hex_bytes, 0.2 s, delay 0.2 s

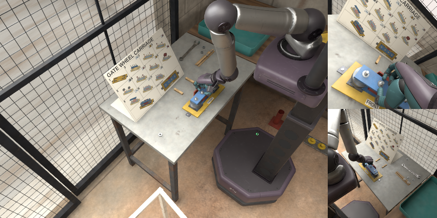R 143 1018 835, 0 100 1, -76 -1 65, 13, tips 18 27 107, 18 65 109, 7 44 65, -10 42 58, -21 41 53. Base. Camera 1883, -5 81 59, 100 6 0

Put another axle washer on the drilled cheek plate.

7F08057A2800800800D9B7FD7E17FA8078217F67F37FB8178017F58118097F581F800800800
